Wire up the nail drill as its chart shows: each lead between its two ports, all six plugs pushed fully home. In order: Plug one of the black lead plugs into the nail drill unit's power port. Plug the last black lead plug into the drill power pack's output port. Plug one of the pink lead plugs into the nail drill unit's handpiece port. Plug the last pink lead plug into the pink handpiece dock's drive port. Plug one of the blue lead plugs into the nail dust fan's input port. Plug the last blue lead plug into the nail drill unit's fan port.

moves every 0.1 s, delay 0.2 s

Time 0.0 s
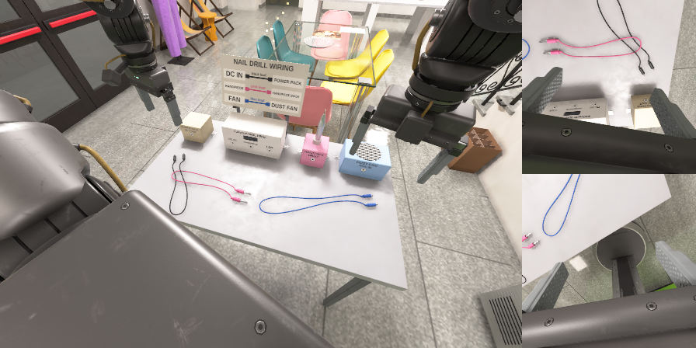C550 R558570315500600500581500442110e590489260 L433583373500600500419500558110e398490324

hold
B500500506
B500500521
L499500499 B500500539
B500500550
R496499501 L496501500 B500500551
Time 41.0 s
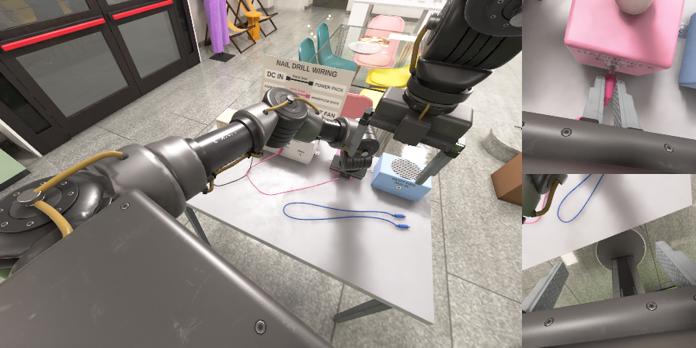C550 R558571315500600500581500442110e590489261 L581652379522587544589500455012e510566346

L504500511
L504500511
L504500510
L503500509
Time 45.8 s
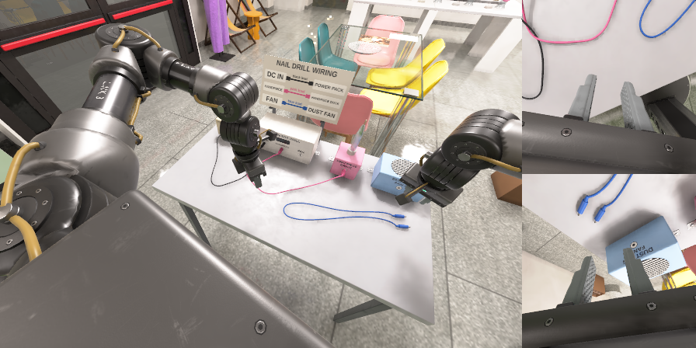C550 R615626335535590526442500581036e618540269 L497628350515599507542500409032e432542366

R515540505501527496500
R510544503500518497500
R505541501500508499500
R502531500500502499500
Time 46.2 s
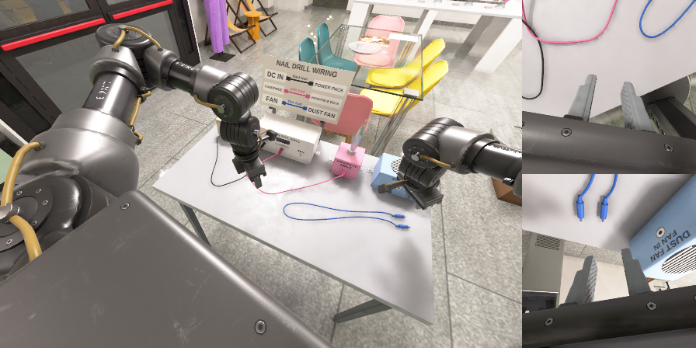C550 R622639337548587510481500598032e603550280 L497628350515599507542500409032e432542366

R500521499
R499510500501500500500
hold
hold
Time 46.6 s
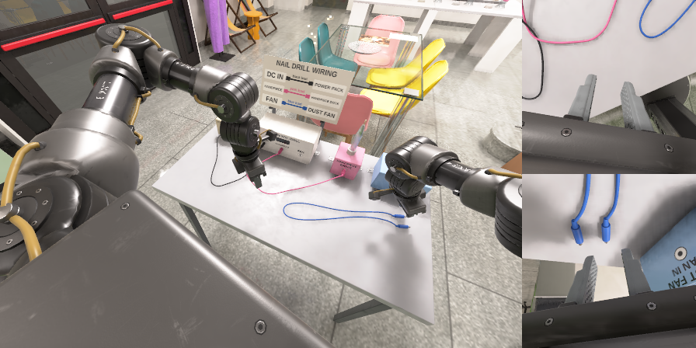C550 R623652338550586505489500599032e596561283 L496628350515599507542500409032e432542366

hold
R500509500
R500518501
R500521501
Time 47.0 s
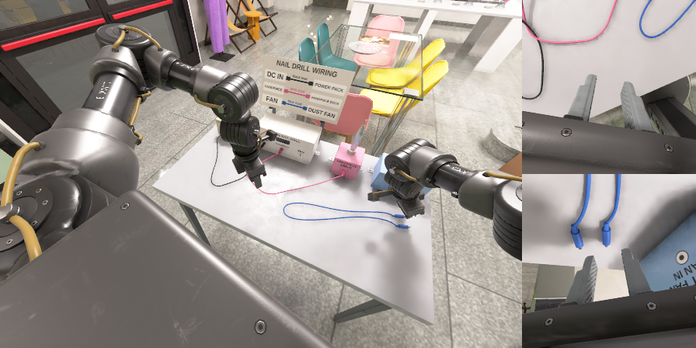C550 R623653338550587506489500599032e597562282 L497628350515599507542500409032e432542366

R500517500e495518500
R499511500
R500506499
hold
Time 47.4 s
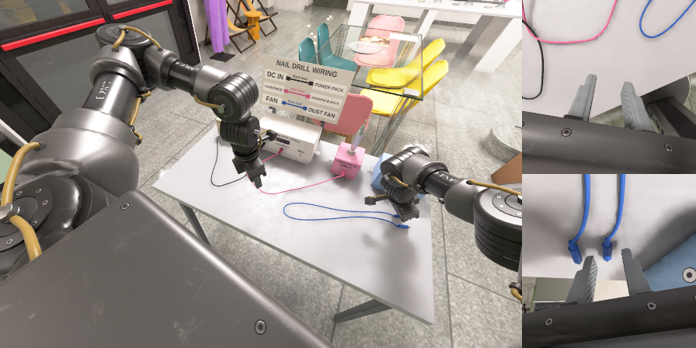C550 R623660338550587506489500599032e594568282 L497628350515599507542500409032e432542366

hold
hold
R500500500499500500468
hold
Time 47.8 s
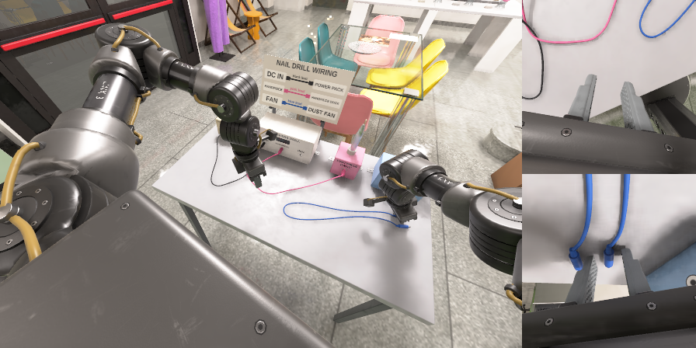C550 R623661338550587506489500599032e594570282 L497628350515599507542500409032e432542366

hold
hold
hold
hold
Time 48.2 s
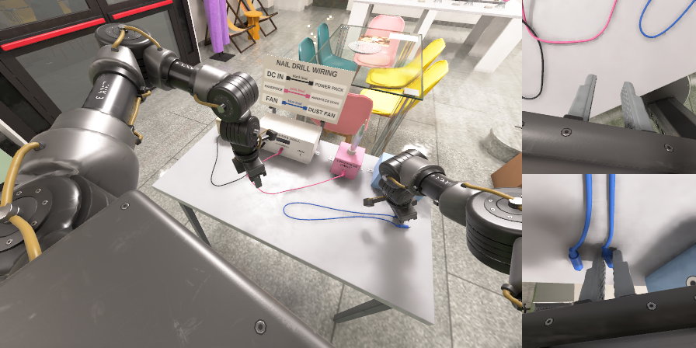C550 R623662338550587505489501599011e593570283 L497628350515599507542500409032e432542366

hold
hold
R500489500501500500500
R500478500501499500500
R500467500501495500500
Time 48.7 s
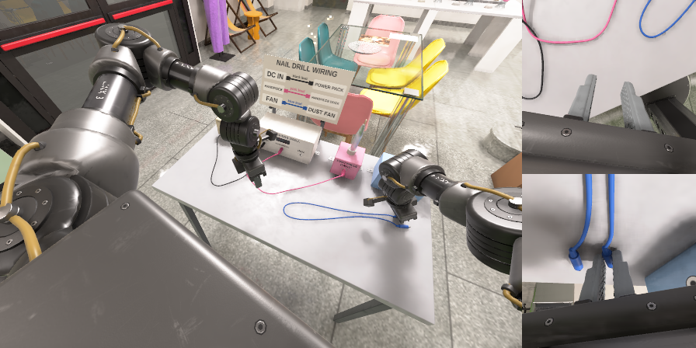C550 R623661338550587505489501599010e593570283 L497628350515599507542500409032e432542366

R499464501500489500500
R497470503500482500500
R496483504499477500500
R496494505500473500500
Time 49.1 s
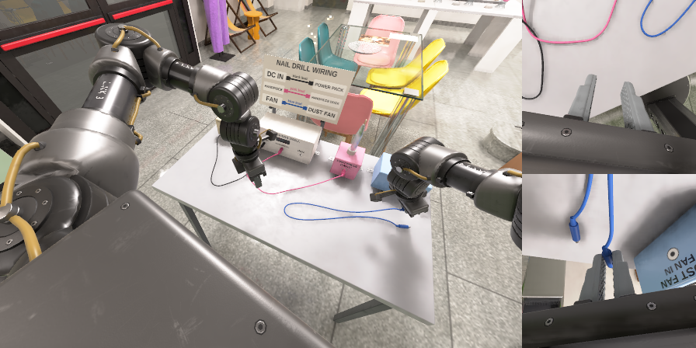C550 R622648339549586512477499597010e601560281 L497628350515599507542500409032e432542366

R496500506500471500500
R497502506500470500500
R497503507500470501500
R498505511500470501500
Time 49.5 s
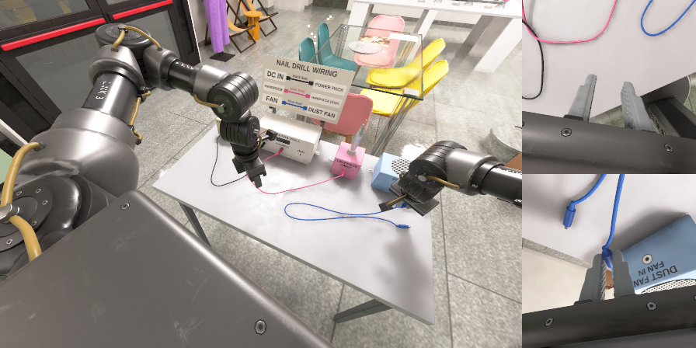C550 R621646341541586529442500581010e611552274 L497628350515599507542500409032e432542366

R501507516500472500500e516506487
R506510522501479500500e505513495
R511512526501487500500e495517504
R510509523e491517507
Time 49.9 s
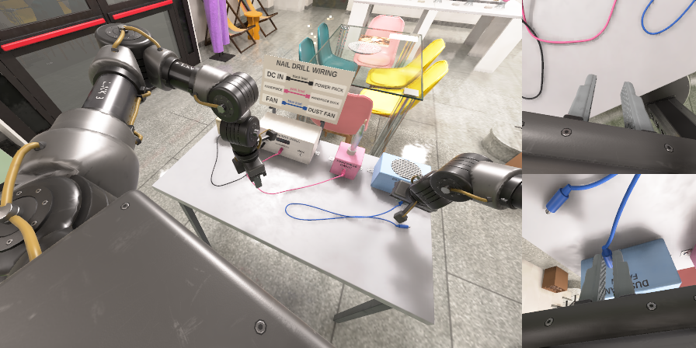C550 R621648346526587543415501552010e619552269 L497628350515599507542500409032e432542366

R507505516500498500500e492514506
R503502508
hold
hold
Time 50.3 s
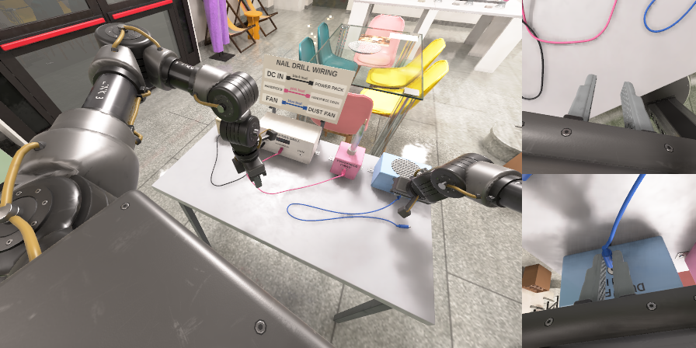C550 R624651354522587545410500545010e617558270 L497628350515599507542500409032e432542366

hold
hold
R501501501500501500500
R502502502500502501500
R502502504500502501500
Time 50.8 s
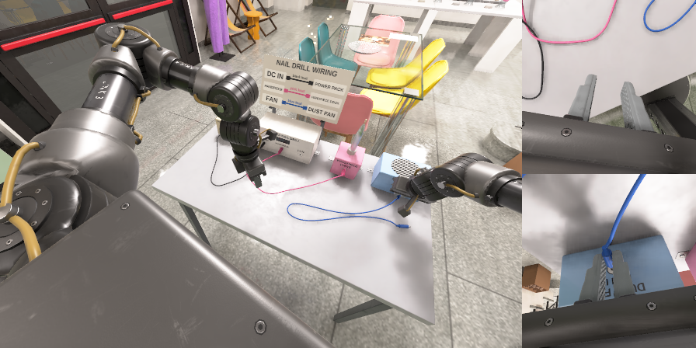C550 R624651355523586545411500545010e616559271 L497627350515599507542500409032e432542366

R503501505
R502500506
R503499505
R503499505
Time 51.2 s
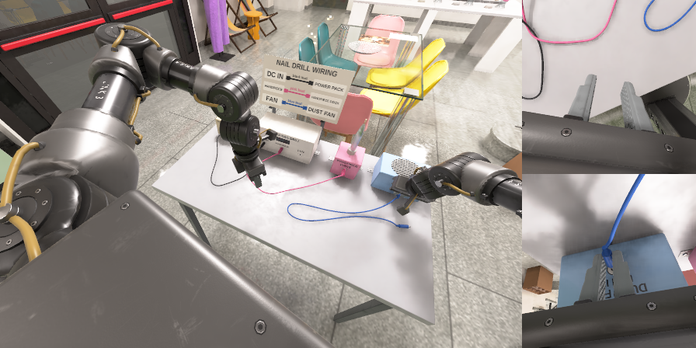C550 R625652356523587544412499547010e614560272 L497627350515599507542500409032e432542366

R504500506
R504500507
R505500508
R506500509501501499500
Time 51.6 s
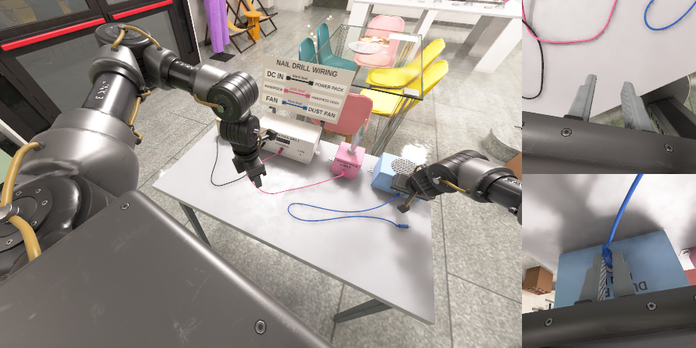C550 R626652358522587544411499546010e613561273 L497627350515599507542500409032e432542366

R506500510
R505500509
hold
L502501502
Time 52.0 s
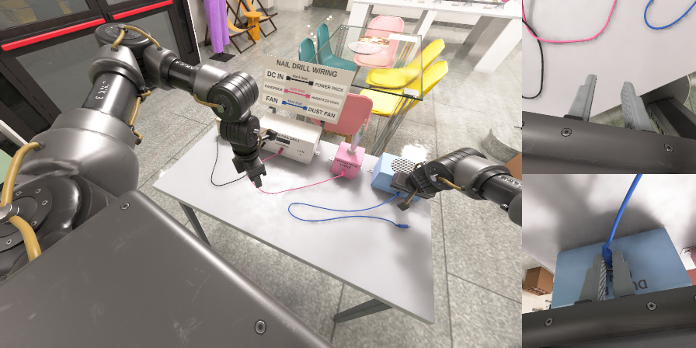C550 R627652359522588543412500547010e611562275 L497627351515599507542500409032e433542366

hold
hold
R504500506
R503500503
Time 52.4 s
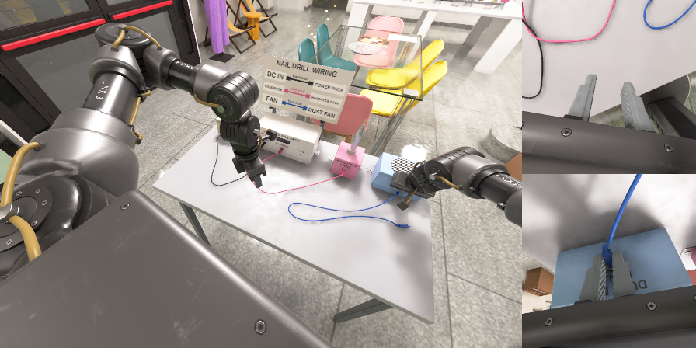C550 R627652360522588542412500547010e610562276 L497627351515599507542500409032e433542367

R501500500
R500500498
hold
hold
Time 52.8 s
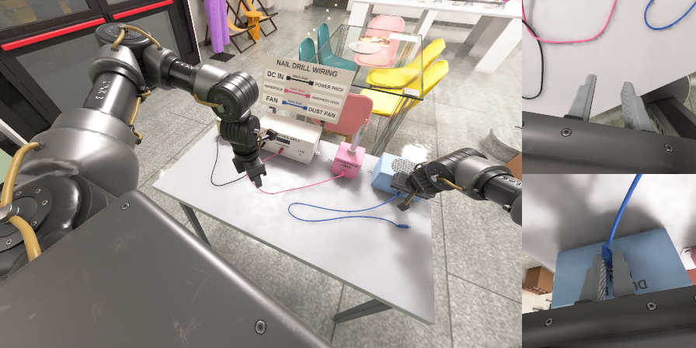C550 R626652359523587543412500547010e612561274 L497627350515599507542500409032e432542366

hold
R499500499500500500517 L511501499501501499500
R499498498 L524503499501502498500
R497490493 L540505499501504496500
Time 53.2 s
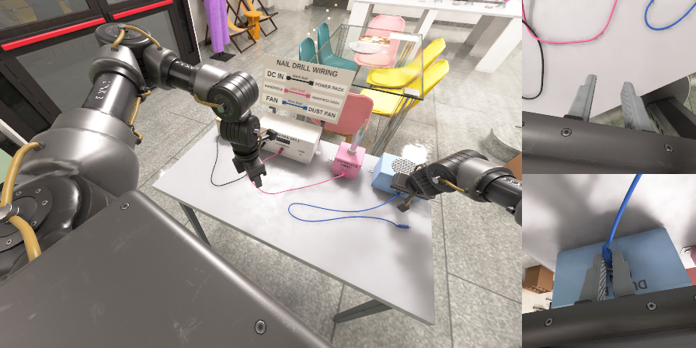C550 R626652358523587544412500547010e612561273 L497627350515599507542500409032e432542366

R494479485 L551506499502505495500e542504504
R491469472498498500500 L558507498503505495500
R490465459497496501500 L560507498503506494500
R491470447496495502500 L562508498502506494500
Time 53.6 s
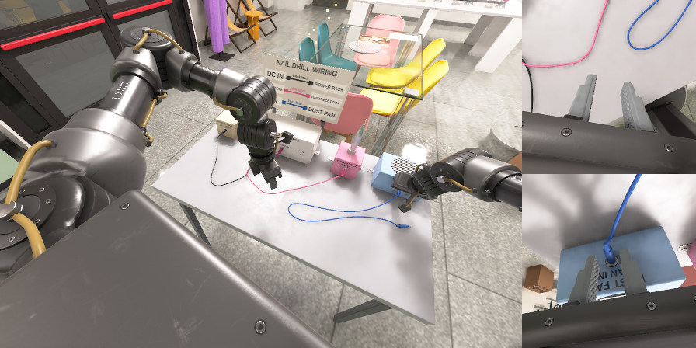C550 R625648355523587544412500547027e616557271 L511630350520598508537500407032e445544367

R491478439494493503500 L562508499502506494500
R492487436493492503505e528475462 L562507499502506494500
R494491435492492503500 L562507499502506493500e541510492
R494493435491491503500 L561508499502506493500e540509491
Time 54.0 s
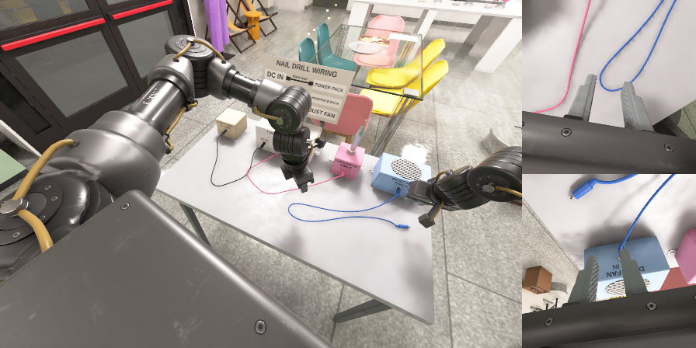C550 R621636336519589541409500541027e629544257 L537633350528596509529500404032e464548367

R493493434491491503500 L562508499502506493500
R494494434492491503500 L562507499501506493500
R494494433492491503500 L562507499501506493500
R494494434491491502500 L560507500502506494500
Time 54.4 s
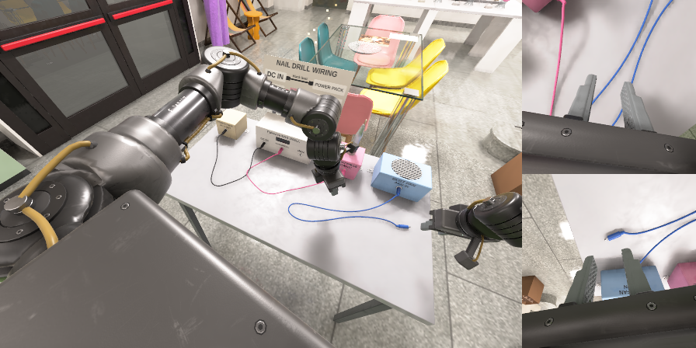C550 R618632309511594533404501529032e639536241 L562636349537593508521500402032e482552363

R494494437491492502500 L557507499502505494500
R494495444492492502503 L550506500501505494500
R496496453494494501500e509502466 L540505500501504495500
R497497466495495501500 L529503501501503496500
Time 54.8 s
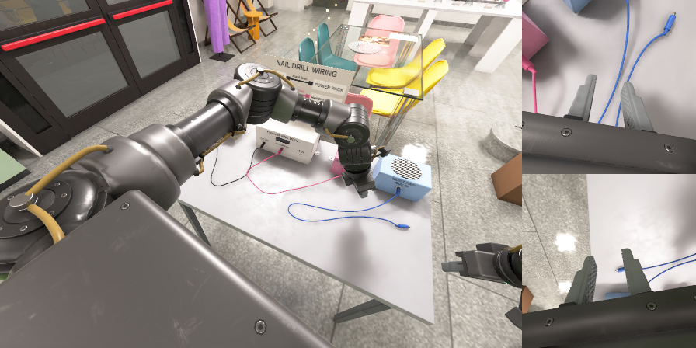C550 R616630282505597524401501517032e645532224 L587640349545589506513500401032e498558355

R498498478496497501500 L520502501
R498499489497498500496 L511501501
L503501501500500499500
R499500500500500500500
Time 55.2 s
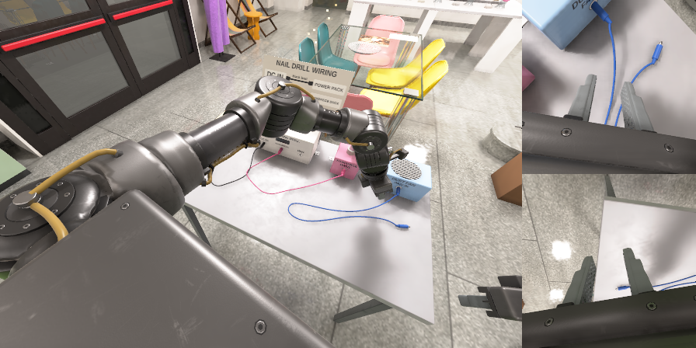C550 R615628268502598518400500510035e648533213 L600641349549587504508500400032e507561348

hold
hold
hold
hold
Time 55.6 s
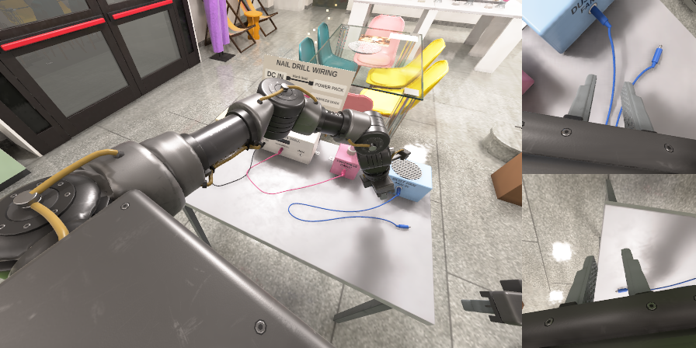C550 R614628266502598517400500510031e648533212 L601641349550587504508500400032e508561347

hold
B500500499
B500500489
B500500471
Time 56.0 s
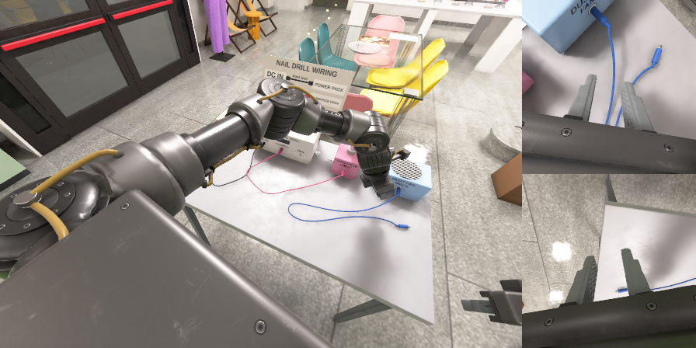C550 R614628266502598517400500510031e648533212 L601641349550587504508500400032e508561348

R501500498 L502499498 B500500455
R502500497 B500500449
L502499497 B500500453
B500500466
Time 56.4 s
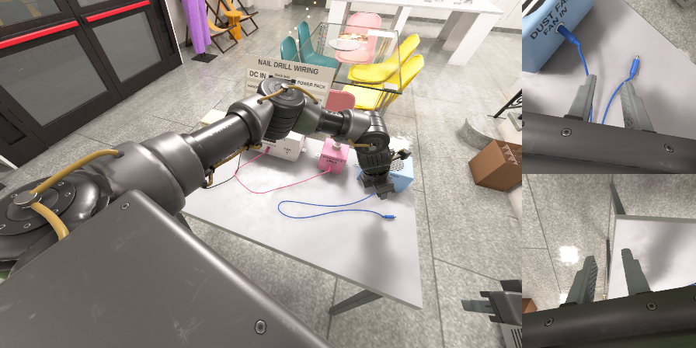C550 R615628266502598517400500510031e648532215 L602641349550586504508500400032e506561347

hold
R497499503 L496500504
hold
hold
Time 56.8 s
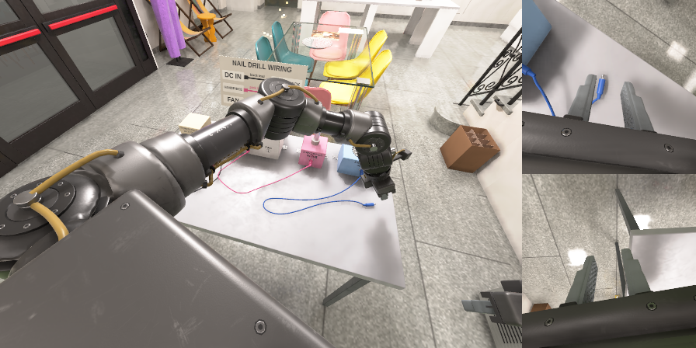C550 R614628266502598518400500509031e648533212 L602641349550587504508500400032e508561348

L501500498
hold
hold
hold
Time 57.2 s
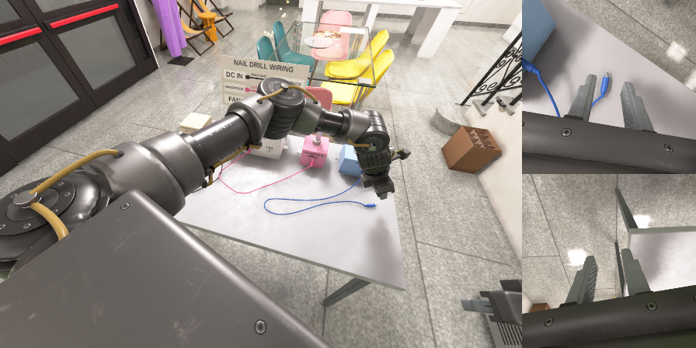C550 R614628266502598518400500510031e648532212 L601641349550587504508500400032e508561348

hold
hold
L500502499
L501512499
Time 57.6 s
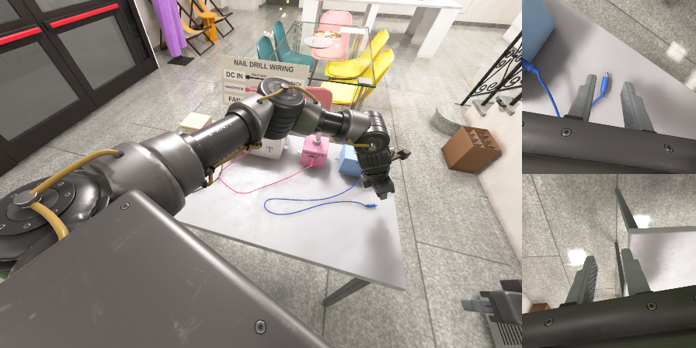C550 R614628266502598517400500510031e648532212 L601641349550587504508500400032e508561347

L501525500
L501536500
L501539500
L501533500
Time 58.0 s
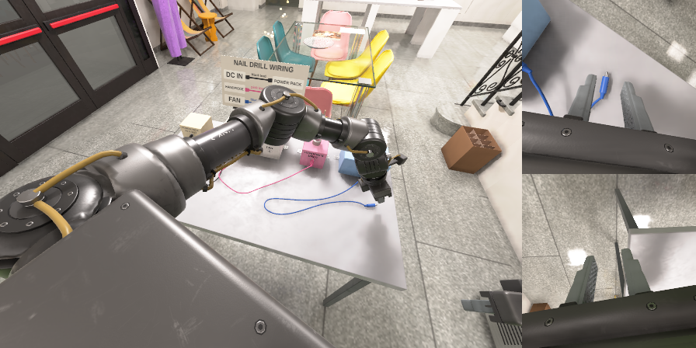C550 R614628266502598517400500510031e648533212 L602648349550587504508500400032e509565347

L500522499
L499512500
L499506500500500500500
hold
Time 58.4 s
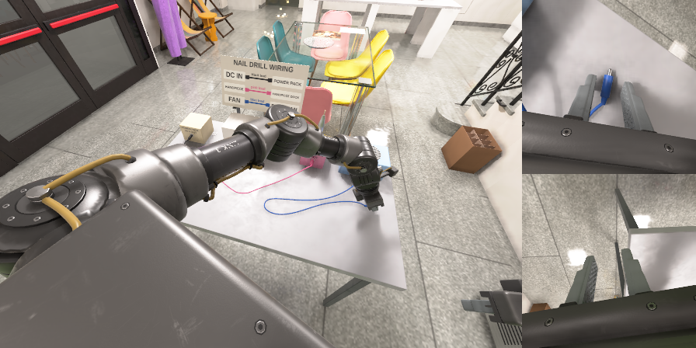C550 R614628266502598517400500510031e648532212 L602661348550587504508500400032e511574343

hold
L500500500500500500468
hold
hold
hold
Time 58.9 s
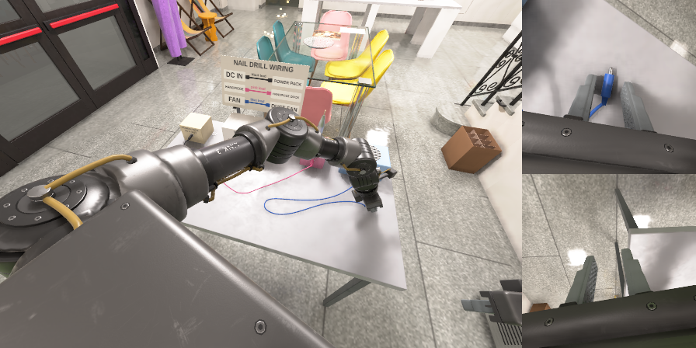C550 R614628266502598517400500510031e648533212 L602662349550587504508500400032e511575342

hold
hold
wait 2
L500488500
L499477500
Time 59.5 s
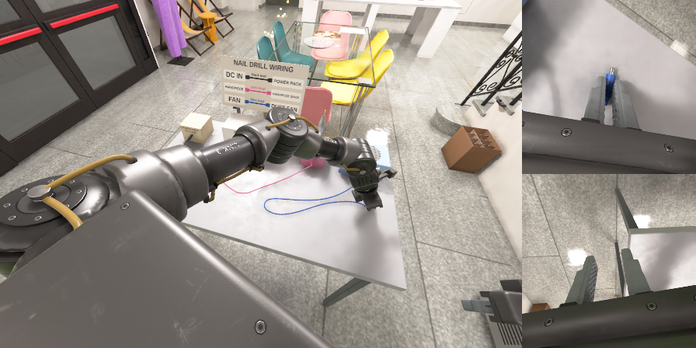C550 R614628266502598517400500510031e648533212 L602662349550587504508500400010e511575342

L491467504500497500500
L481465508500494500500
L469471514500489500500
L458481518500486500500
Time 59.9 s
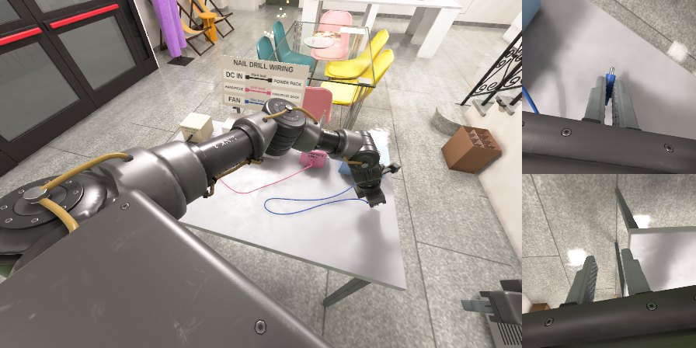C550 R614628266502598517400500510031e648533212 L601654349550587505509500400010e508570346

L450491522500483500500
L445498524499481500500
L443502525499480500500
L443503525500480501500e458497517
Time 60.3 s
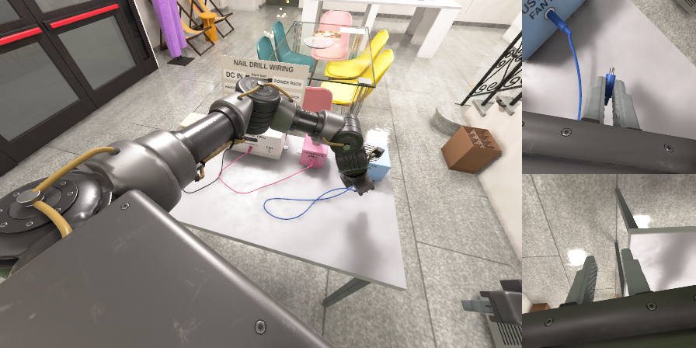C550 R614628266502598517400500509031e648533212 L585645356548586515528500404011e494564356

L442502525500480501500
L443502524500480500500
L443503524500480500500
L442503525500480501500
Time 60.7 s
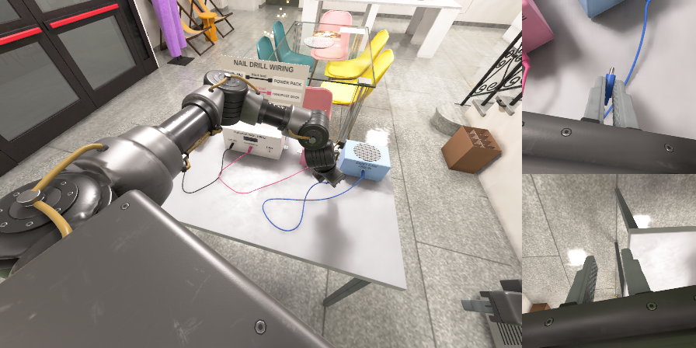C550 R614628266502598517400500509031e648533212 L561645366542586527554500416011e476563364

L442502526500480501500
L443502525500480500500
L443502526500480500500e463496502
L445503526500480500500e467496500
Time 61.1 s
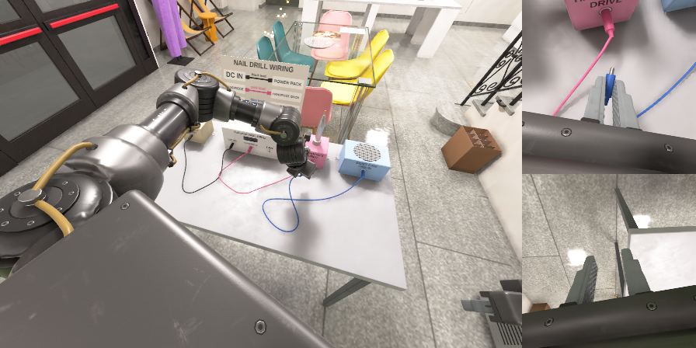C550 R614628266502598517400500509031e648533212 L538646376533586538576500434011e459564367

L449504530500481501500e470496500
L455506532500483501500
L470508535500487500500
L485510534500492500500
